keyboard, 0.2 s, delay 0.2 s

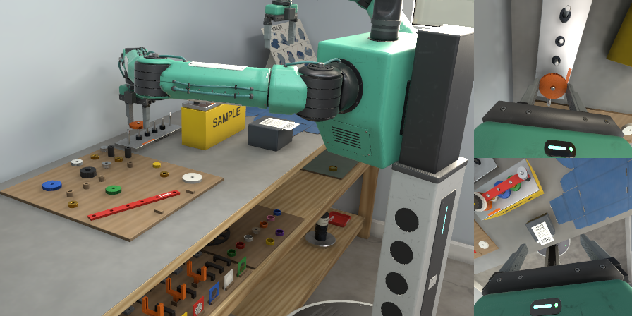R 149 311 1778, 0 100 0, 69 0 72, 110. L -305 564 1664, 0 100 1, 87 0 -49, 54. Base. Camera 1496, 1 38 93, 100 -3 0

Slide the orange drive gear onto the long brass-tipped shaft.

L> f5 x10
